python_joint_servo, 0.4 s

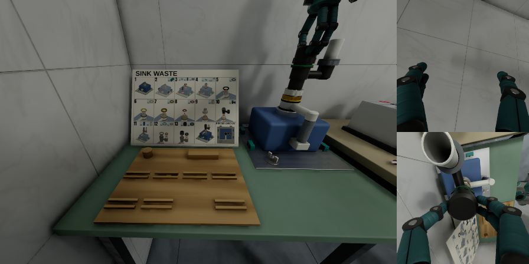R joints 75 95 -44 75 97 -103 -142, 456 -552 315, 0 0 -100, -81 58 0, 51, tips 0 -36 146, 12 32 147, -12 32 147. L joints 164 -18 44 59 97 103 -166, 356 34 902, 91 40 -9, 0 -23 -97, 126, tips 0 75 145, 12 -74 147, -12 -74 147. Torso joints 449. Base. Head -27 29. Camera 186 -41 284, 78 -40 -48, -46 -89 0
right.servo_j([1.300, 1.659, -0.765, 1.315, 1.693, -1.802, -2.478])
right.gripper.move(0.051)
right.move_thumb(0.000, -0.036, 0.146)
right.move_index(0.012, 0.032, 0.147)
right.move_middle(-0.012, 0.032, 0.147)
left.servo_j([2.865, -0.313, 0.775, 1.033, 1.692, 1.794, -2.904])
left.gripper.move(0.126)
left.move_thumb(0.000, 0.075, 0.145)
left.move_index(0.012, -0.074, 0.147)
left.move_middle(-0.012, -0.074, 0.147)
torso.move(0.449)
base.move(0.000, 0.000, 0.000)
head.move(-0.474, 0.498)

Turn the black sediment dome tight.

right.servo_j([1.301, 1.658, -0.763, 1.314, 1.692, -1.804, -2.360])
right.gripper.move(0.034)
right.move_thumb(0.000, -0.020, 0.142)
right.move_index(0.012, 0.022, 0.145)
right.move_middle(-0.012, 0.022, 0.145)
left.servo_j([2.864, -0.313, 0.775, 1.034, 1.691, 1.794, -2.905])
